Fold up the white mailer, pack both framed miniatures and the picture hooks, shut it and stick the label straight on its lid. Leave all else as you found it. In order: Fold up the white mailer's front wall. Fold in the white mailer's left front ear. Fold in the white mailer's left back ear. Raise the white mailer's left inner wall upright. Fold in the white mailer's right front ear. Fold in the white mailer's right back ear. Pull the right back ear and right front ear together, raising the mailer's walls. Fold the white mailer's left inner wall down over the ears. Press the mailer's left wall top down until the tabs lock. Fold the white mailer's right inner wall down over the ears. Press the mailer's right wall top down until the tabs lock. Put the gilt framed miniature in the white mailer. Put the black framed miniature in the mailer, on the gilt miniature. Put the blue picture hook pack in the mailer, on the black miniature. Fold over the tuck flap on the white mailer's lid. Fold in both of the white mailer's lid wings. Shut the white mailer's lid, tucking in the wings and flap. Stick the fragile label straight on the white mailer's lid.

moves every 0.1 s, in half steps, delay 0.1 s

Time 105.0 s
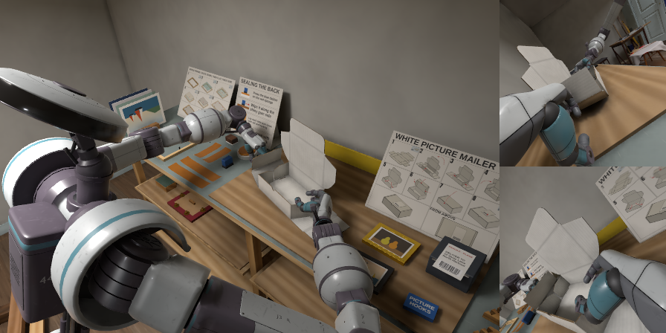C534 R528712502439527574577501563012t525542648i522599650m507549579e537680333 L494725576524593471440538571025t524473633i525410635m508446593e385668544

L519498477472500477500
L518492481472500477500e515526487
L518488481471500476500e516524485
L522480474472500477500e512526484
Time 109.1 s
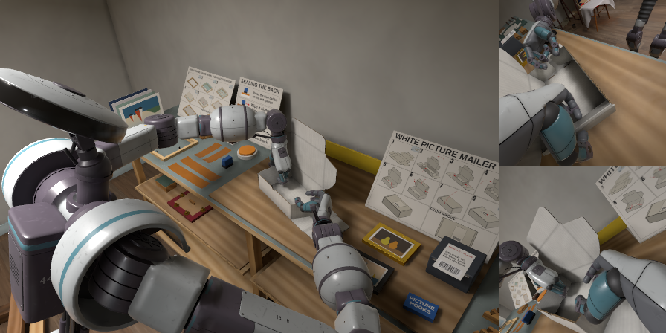C534 R528712502439527574577501563011t525542648i522599650m507549579e537680333 L508724552484593534461463584014t525466632i526419633m508445585e402653544

L506518508t500488497i501508498m500500499
L506518508501500501500
L506520508503500503500t501487496i501509498m500500499
L507522507503500503500
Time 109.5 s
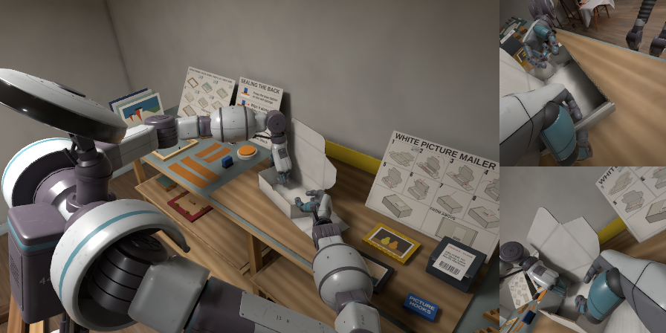C534 R528712502439527574577501563011t525542648i522599650m507549579e537680333 L508725553484593534461462584012t525465632i526421632m508445584e403653543

L507522507503500503500t501486496i501509498m500500499
L506522505504500504500
L506524505
L506524505504500501500t501485495i501508498m500499499
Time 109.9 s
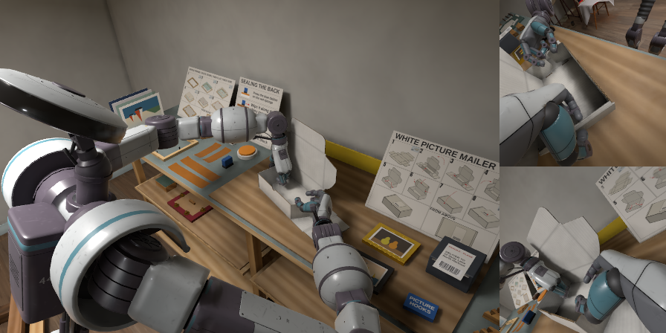C534 R528712502439527574577501563011t525543648i522599650m507549579e537680333 L508726553483592536461460583010t525464632i527423632m509445583e403653543

L506524505504500501500
Li501508498m500500499
hold
Lt501484494i501508498m500500499
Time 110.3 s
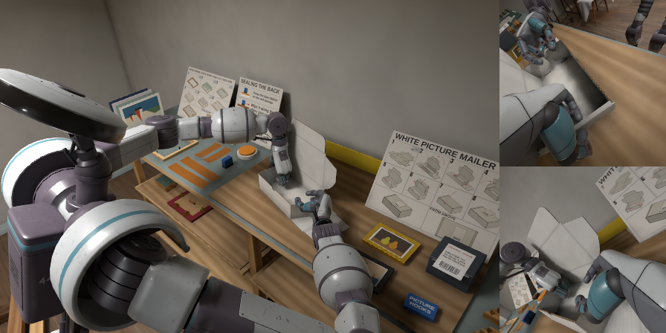C534 R528712502439527574577501563011t525543648i522599650m507549579e537680333 L508726553483591538461458582008t525464632i527425631m508445582e403653543

hold
Lt501483494i501509498m500500498
hold
Lt501483493i501510497m500500499
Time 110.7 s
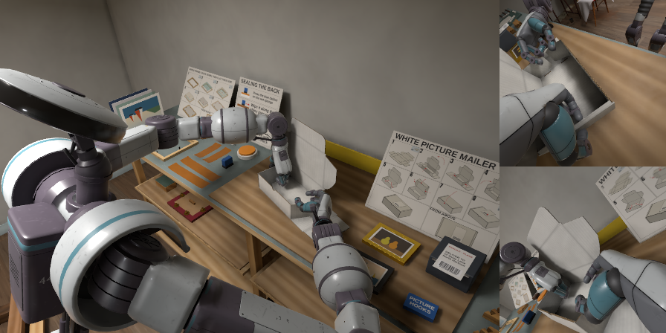C534 R528712502439527574577501563011t525543648i522599650m507549579e537680333 L508726553483591538461458582008t525463632i527425631m509445580e403653543

L507522504
L507524504500502503500
hold
L509524502
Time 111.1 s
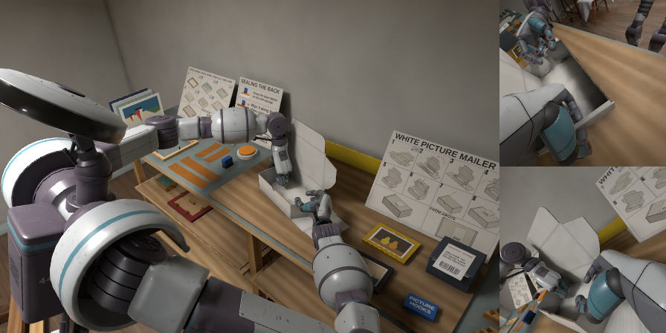C534 R528712502439527574577501563010t525543648i522599650m507549579e537680333 L508727553483591538461459582007t525463631i527426631m509445580e403653543

Lt501482494i502510497m500499499
hold
hold
hold
hold
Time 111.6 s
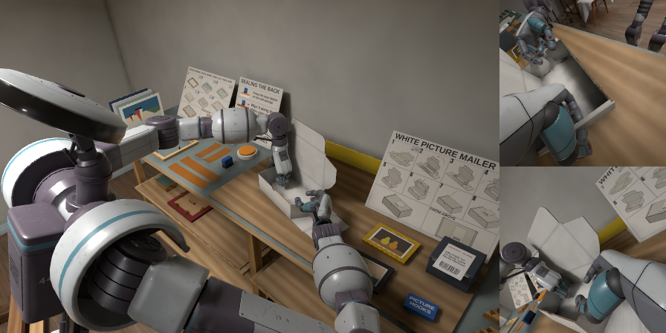C534 R528712502439527574577501563010t525543648i522599650m507549579e537680333 L508727553483591538461459582007t525463632i528427631m509444579e404654543

L506518503
L506514503
L506510503
L506506503
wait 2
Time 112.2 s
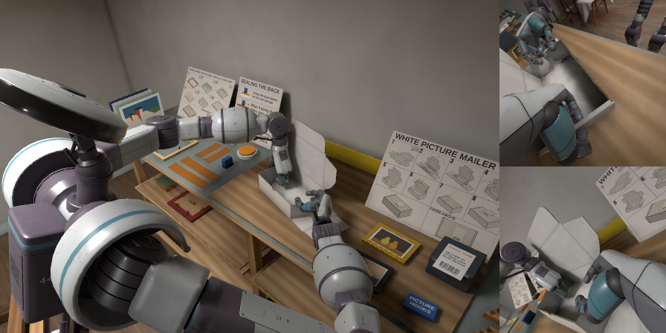C534 R528712502439527574577501563011t525542648i522599650m507549579e537680333 L508726553483591538462459582007t525462633i528426632m509444579e403653543

hold
L507512501t501486494i501507497
L507514501t500490495i500504498
L507516501t500492496i500502499
L507520501t500494497i500501500
L507520501t500494498i500500502
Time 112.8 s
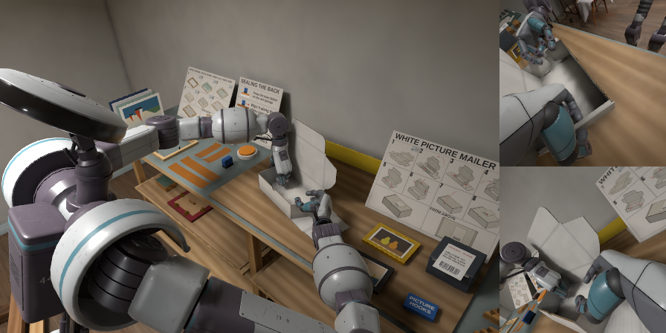C534 R528712502439527574577501563011t525543648i522599650m507549579e537680333 L508727553483591538462458582008t525463632i527426630m509444579e404653543

L507522501t499495498i499499502
Li499498502
Lt499496499
Li500500501
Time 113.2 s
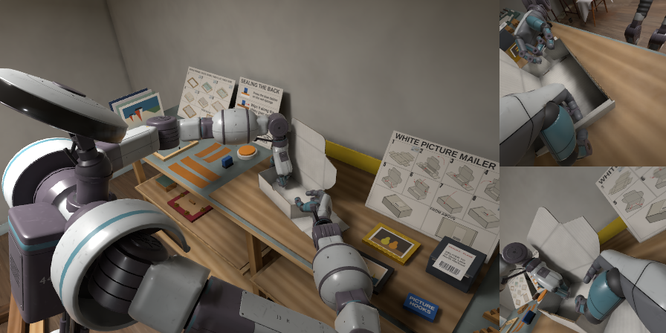C534 R528712502439527574577501563011t525542648i522599650m507549579e537680333 L509728553482591538462458582009t525463632i527423632m509444579e404654543

L506514500t499497499
Lt499495498i500502500
Lt500488495i501508497m500501502
Lt501482492i502513494m500501501
L504514501
L506514500t501479492i502514494m500500499
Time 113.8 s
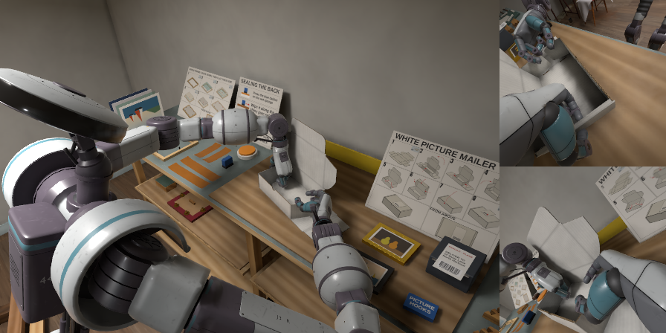C534 R528712502439527574577501563011t525542648i522599650m507549579e537680333 L509728554483591538462458582007t525462632i527426631m509445580e404654543

L506514500i502513495
hold
L506516500
Lt502481492
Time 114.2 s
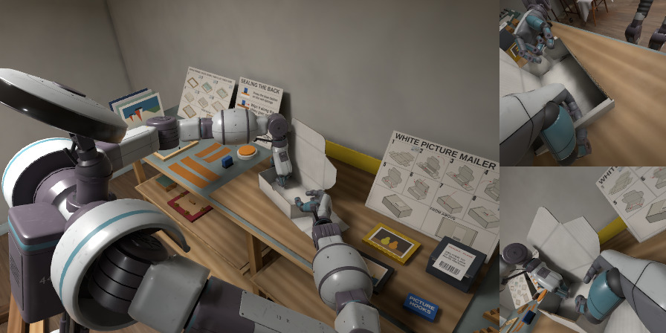C534 R528712502439527574577501563011t525543648i522599650m507549579e537680333 L508728554483591538461458582005t525461632i527428632m509445579e404654543

hold
hold
R504524501
R504510501
R507492501m500501501
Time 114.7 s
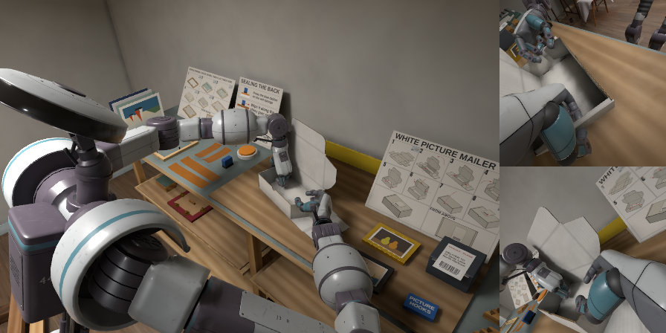C534 R528711502439527574577502563010t521543647i522599650m507549579e537680332 L508728554483591538461459582005t525461632i527428632m509445579e403654543

R508478500t487504498
R510460498t491509497
R508446497t497511497
R504462498
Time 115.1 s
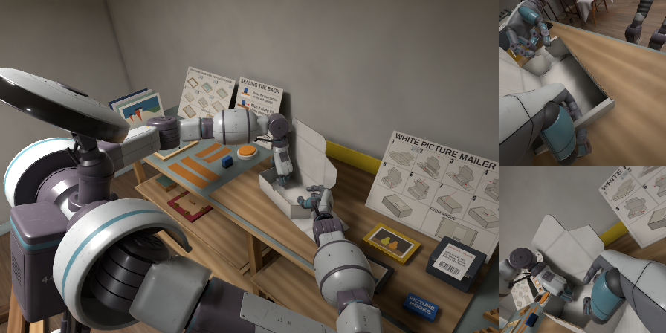C534 R529702501439527575578501563004t507550645i522598650m507550580e537678330 L509728554483591538462459583004t525461632i527428632m509445579e404654543

R501490499
hold
hold
hold
hold
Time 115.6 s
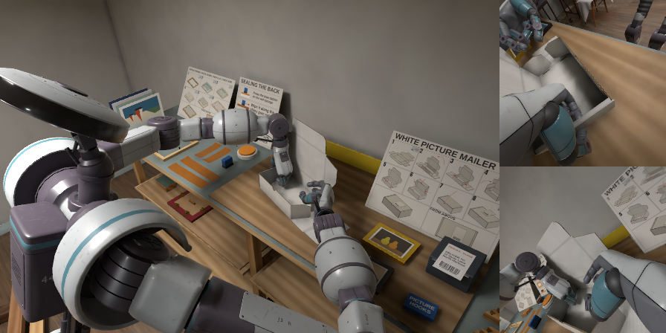C534 R529700501439527575578500563000t507554643i522598650m507550580e537677330 L509728554483591538462458583004t525461632i527428632m509445579e404654543

R501502499
R500500497
hold
hold
Lt502482493i503512493
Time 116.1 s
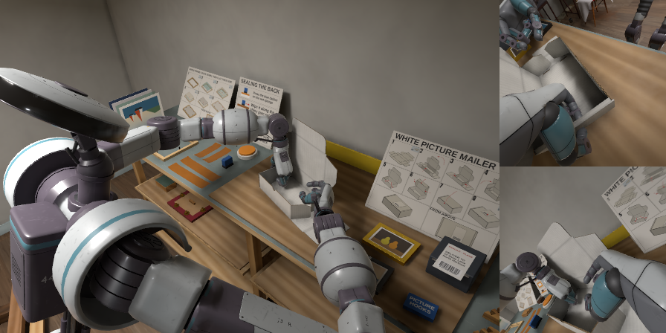C534 R529700500439527575578500563000t507554643i522598650m507550580e537677329 L509728554483591538462458583004t525461632i527428632m509445579e404654543

hold
R499506499496504499500t506480506i501500495m501504513
R493506493483510495500t513467503i502497490e474544490
R490508488473516491500t515472493i503494487e468550490
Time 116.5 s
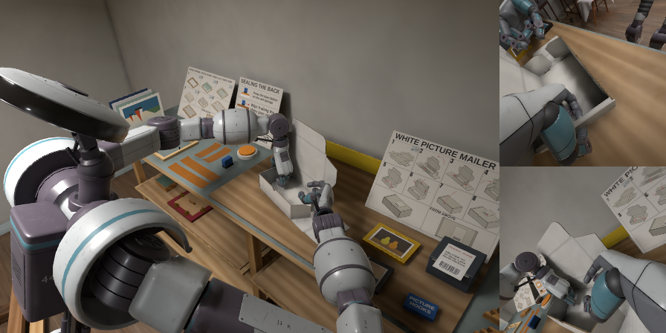C534 R528701500442531575579503561017t513537648i523597644m508553590e535681328 L509728554483591537461459582004t526461632i530428631m509445579e404654543

R490504488468520487500t511487485i502492491m500502503e474542498
R488510486468522487500t505498488i502491496e485530508
R488508486468522487500t501504494i500497499
R488508489468522487500t500505498i500497499
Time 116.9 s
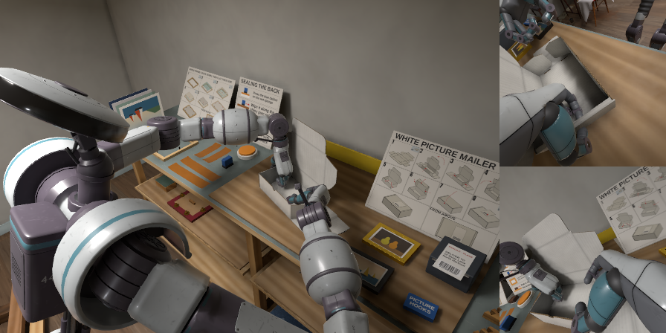C534 R526703496457552574588508547025t524526634i525587636m508554593e531688329 L509728554483591537461459582004t526461632i530428632m509445579e404654543

R487506491468520487500t500505500i500497500
R488510489467520486500t500504500
R488510489465520487500t500503500
R487508491465520487500t500499500
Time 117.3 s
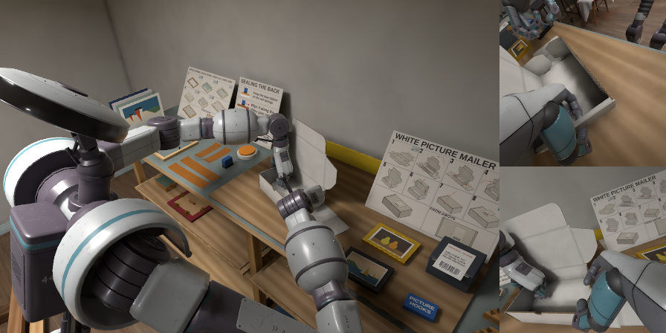C534 R525705493473571565595508531018t524531633i525584636m508554593e532689337 L509728554483591537461459582004t526461632i530428632m509445579e404654543

R484508491465520487500t501503499i501495498m500500498e511496567
R487510491465520487500t500501500i500499500m500500499e512494573
R488512492465520487500i500498499e512492579
R487520493467518489500i500502501m500500501e513486577
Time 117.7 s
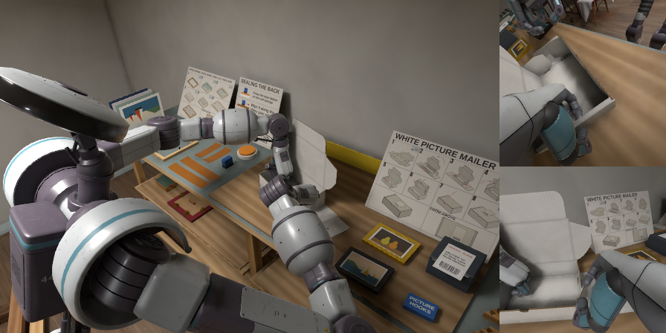C534 R523707490488585551599505515015t524532633i526582635m508554592e534689350 L509728554483591537461459582004t526460632i530428631m509445579e404654543

R488528495470516489500e507490569
R491542498476512491500e498502552
R494556500e491514524
R497554503496502499500e490516505
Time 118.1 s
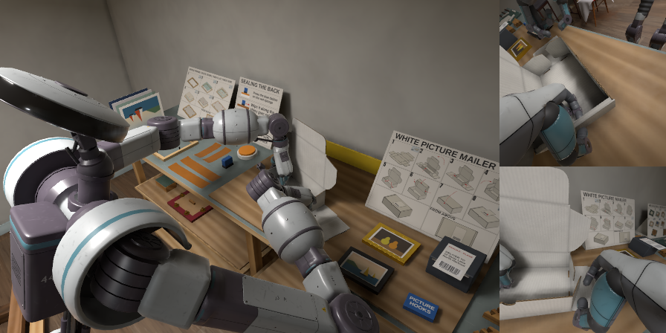C534 R521715489497593538600501505016t524532633i526583635m508554593e534689360 L509728554483591537461459582004t526460632i530429631m509445579e404654543

R501534501
hold
hold
hold
hold
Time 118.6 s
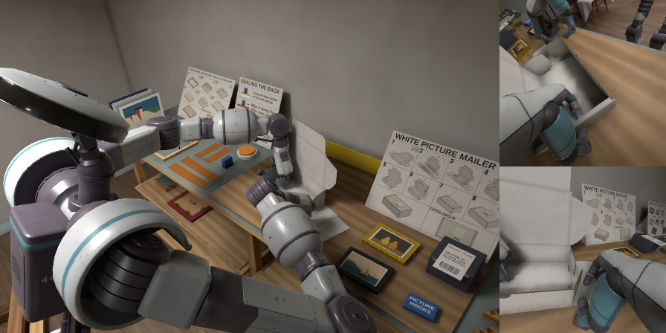C534 R521719489498593538600500505016t524532633i526583635m508554593e533690359 L509728554483591537461459582004t526460632i530429631m509445579e404654543

hold
R500500503
hold
R500500500
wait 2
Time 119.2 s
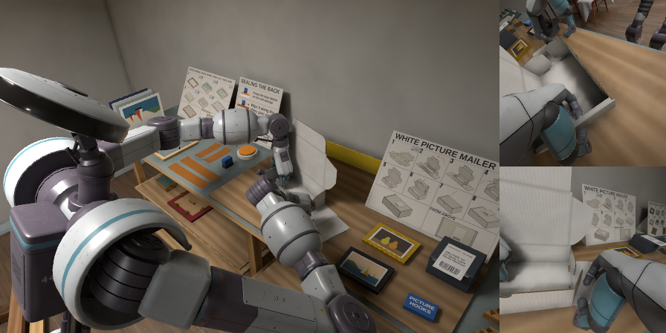C534 R521718489498593538600500505016t524532633i526583635m508554593e533690360 L509728554483591537461459582004t526460632i530429631m509445579e404654543

R496502513499496501500t500501500i500499500
R488502525499490501500t500504500i500495500
R486502530500488500500t500505500
R487504529500488500500i500495500 Lt502482494i500512494
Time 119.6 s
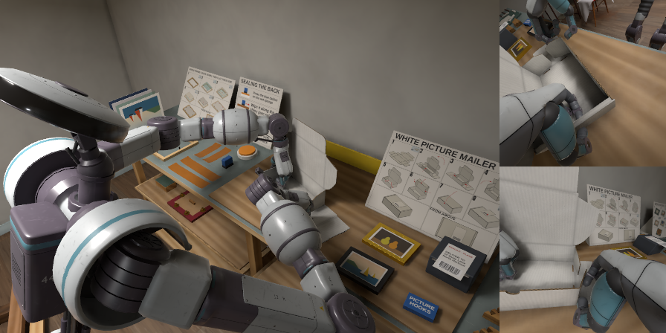C534 R519718492495593537599501510011t524535633i526580636m508554593e533690362 L509728554483591537461459582004t526460632i530429631m509445579e404654543

R487504529500488500500i501495500
R486502527500488500500t500502500e501494517
R487502529500486500500t500502500i500501500e505490513
R490500529500482500500t500503500
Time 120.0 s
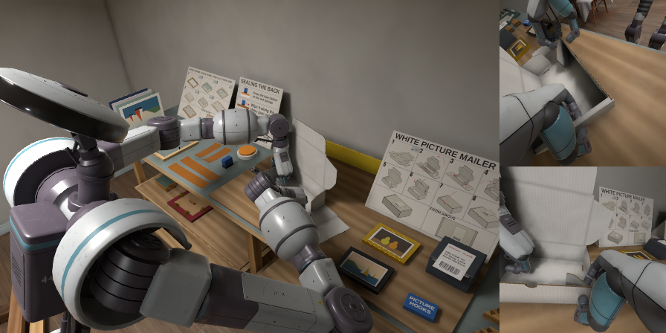C534 R516719498492593536598500519006t524538633i527576636m508554592e533689366 L509729554482591538462458582002t525460632i528430630m509445579e404654543

R488502527501480501500t500504500
R487504532500478500500t500501499i500496499m500500502 Lt502481491i502508497
R487506535499478501500t501505497i502490496m500500499
R491504530499482501500t503514493i503485493m500500496 Li501507497
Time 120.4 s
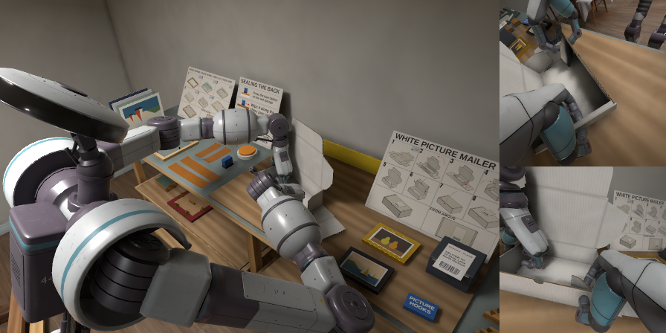C534 R513719503487593535594500534007t522537634i527574634m508555592e534688366 L509728555482591538462458583002t525461633i529432630m509445579e404654543

R502502504500496500500t504518492i502487493
R516498477500508500500t504514494i501494497m500500496
R525494461500514500500t504513495i500499501m500500496e506492470
R528488455t502510496i500501502e511484461 Lt502482492
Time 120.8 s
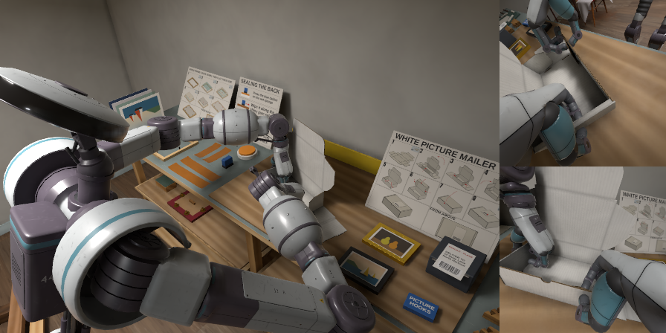C534 R514718500486593535594501533001t525540634i529564630m508558589e535688363 L510729553483591538463458583002t525459632i528430630m509444579e404654542

R522470461499494499500t499507497i499504503m500500496
R517456472500476500500t499502499i499504502m500500496
R515446484500466500500t499501501i500499501m500500496
R512450487500466500500t500500501i499503501
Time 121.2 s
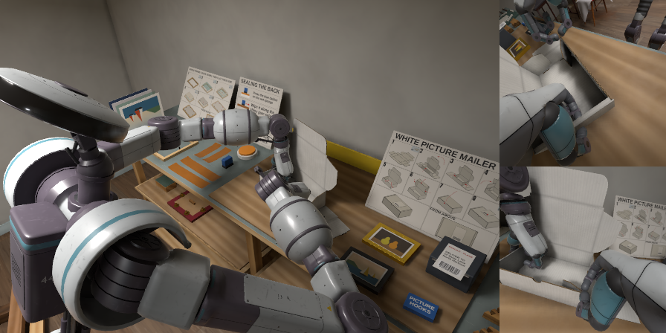C534 R518710493483593533589500545000t524545632i528568633m508558583e539680354 L510728553482591538462458583002t525459632i528430630m508444579e404654542

R507468493501478501500t500497502i499506502m500495508
Rt500497501m500495508
hold
Rm500500503
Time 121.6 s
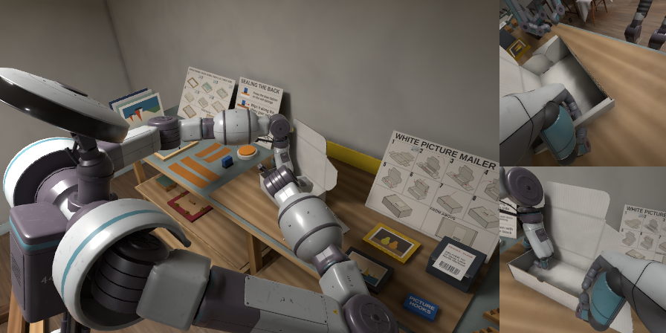C534 R518706492480593531584500554000t524543633i527574635m508553590e540677351 L510728553482591538462458583002t525459632i528430630m508444579e404654542

Rm500501502
Rm500501502
Rt502503508i503492501m499493497
Rt501507508
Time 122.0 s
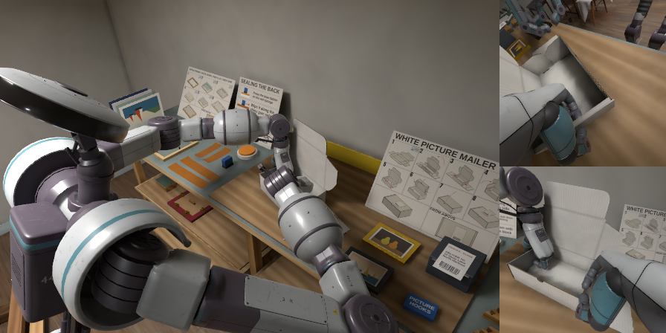C534 R518706492480593531584500554000t524543635i528572636m508552592e540677351 L510728553482591538462458583002t525459632i528430630m508444579e404654542

Rt501511504i502492501
Rt501516500i501492500
Rt501517498i500492500
Rt502517498i500492500
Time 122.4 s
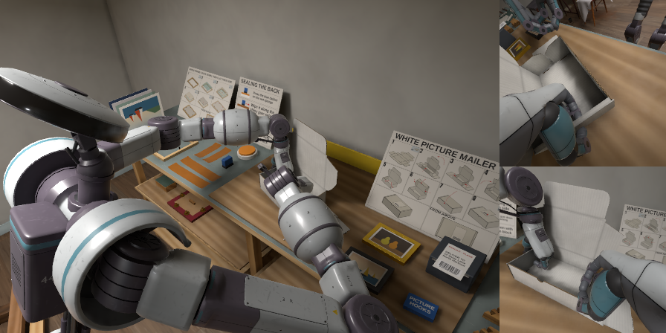C534 R518706492480593531584500554000t524553643i530566640m507546588e540677351 L510728553482591538462458582002t525459632i528430630m508444579e404654542

Rt503519496i500492500
Rt503518495i500492500
Rt503516495i500492500
Rt503514495i499491499
